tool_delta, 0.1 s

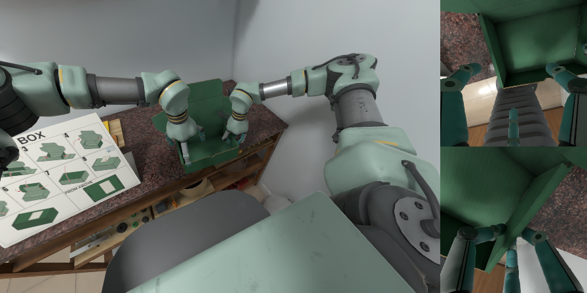R 68 528 446, -5 100 -2, 92 5 39, 4, tips 0 -21 142, 4 -1 145, -5 -1 146. L -122 436 339, 0 100 4, 75 -2 66, 121, tips 0 69 146, 59 -34 147, -59 -34 147. Base. Head -24 51. Camera 1391, 0 79 62, 100 0 0

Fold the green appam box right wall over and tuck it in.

R501500500500500500530t500519489i465483465m538482462 L476527467491502452501t500501500i500500500m500500500 B500500500
